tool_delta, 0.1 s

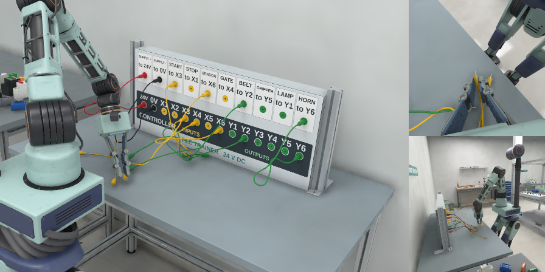R -217 754 1377, 26 87 -42, -84 -1 -54, 11. Base. Camera 796, 2 41 91, 100 -6 0

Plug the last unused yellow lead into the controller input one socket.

R510506473508500485489 B500500500
